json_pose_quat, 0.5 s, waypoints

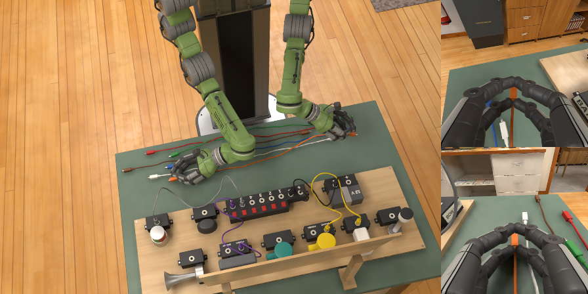R 458 -312 34, 0 -91 -41, -100 1 0, 0, tips 18 -5 147, 18 6 148, -18 8 147, -18 -8 147. L 456 275 93, 25 77 -59, 95 -31 0, 0, tips 18 4 145, 18 -5 145, -18 -9 146, -18 6 146. Base. Camera 1218 -197 1496, -49 3 -87, 19 98 -8
{"right": {"position": [0.458, -0.312, 0.034], "rotation": [0.385, 0.592, -0.595, 0.384], "gripper": 0.000, "thumb": [0.018, -0.005, 0.147], "index": [0.018, 0.006, 0.148], "middle": [-0.018, 0.008, 0.147], "ring": [-0.018, -0.008, 0.147]}, "left": {"position": [0.456, 0.275, 0.093], "rotation": [0.265, -0.721, -0.525, -0.366], "gripper": 0.000, "thumb": [0.018, 0.004, 0.145], "index": [0.018, -0.005, 0.145], "middle": [-0.018, -0.009, 0.146], "ring": [-0.018, 0.006, 0.146]}, "base": [0.000, 0.000, 0.000]}

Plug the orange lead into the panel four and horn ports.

{"right": {"position": [0.459, -0.298, 0.089], "rotation": [0.307, 0.669, -0.578, 0.352], "thumb": [0.018, 0.030, 0.120], "index": [0.018, -0.042, 0.105], "middle": [-0.018, -0.040, 0.107], "ring": [-0.018, 0.040, 0.107]}, "left": {"position": [0.455, 0.275, 0.093], "thumb": [0.018, -0.026, 0.123], "index": [0.018, 0.038, 0.109], "middle": [-0.018, 0.037, 0.109], "ring": [-0.018, -0.037, 0.109]}}
